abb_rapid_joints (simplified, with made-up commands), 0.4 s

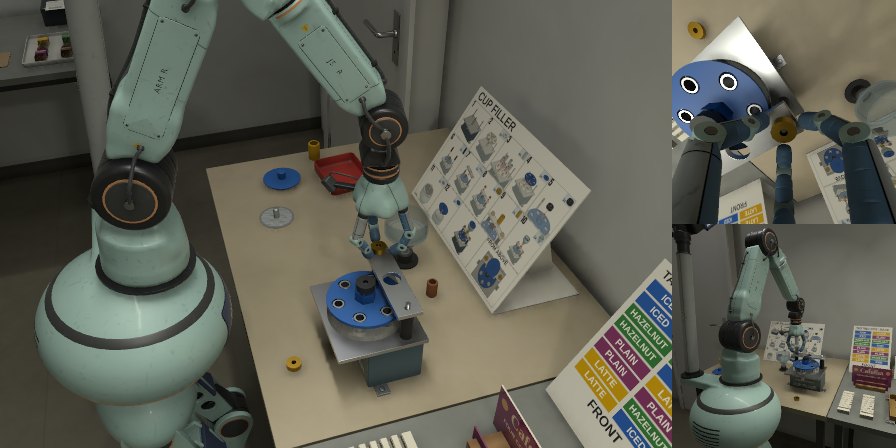R joints 11 14 126 2 34 -38, 368 -74 984, 1 0 -100, 91 42 1, 36, tips 0 -26 147, 22 13 147, -23 13 146. Torso joints 308. Base. Camera 51 -893 1727, 22 75 -62, 96 -29 -2
MoveAbsJ [11.4,13.7,126.3,2.2,34.3,-38.0], v10, fine, tool0;
g_MoveTo 35.9;
Set_thumb [0.0,-25.8,146.7];
Set_index [22.4,12.7,146.7];
Set_middle [-22.7,13.2,146.4];
Set_torso [307.5];
Set_base [0.0,0.0,0.0];

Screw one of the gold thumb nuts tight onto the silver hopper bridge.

MoveAbsJ [11.3,13.8,126.0,1.9,34.8,-89.4], v10, fine, tool0;
g_MoveTo 35.8;
Set_thumb [0.0,-25.3,146.3];
Set_index [22.8,12.8,146.8];
Set_middle [-22.8,13.3,146.4];
Set_base [0.1,0.0,0.0];
